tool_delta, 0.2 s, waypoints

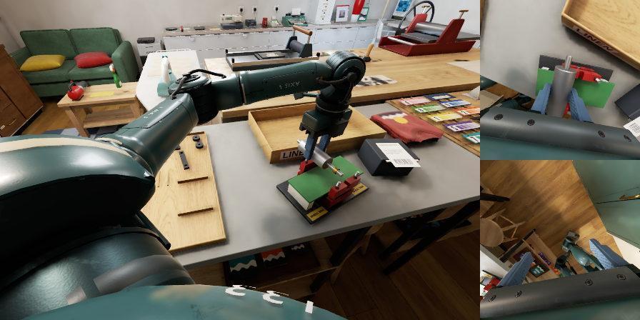R 463 235 -105, -1 100 -2, -16 -2 -99, 110. L 198 343 411, -2 100 -1, 88 3 47, 35. Base. Head 41 42. Camera 1327, 0 67 74, 100 0 0

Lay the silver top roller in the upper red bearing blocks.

R500501499500500500500 L467548497499499497490 B500500500 E499500
